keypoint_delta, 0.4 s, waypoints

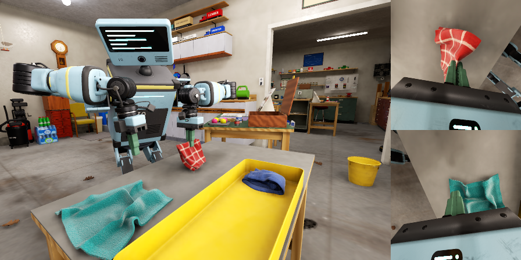R -205 178 599, 10 99 5, 80 -5 -59, 0. L -26 207 797, -1 100 0, -84 -1 55, 4. Base. Camera 302, 0 18 98, 100 2 0

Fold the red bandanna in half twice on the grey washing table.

R500501500499500500499500500 L497445469494500499489501509 B500500500
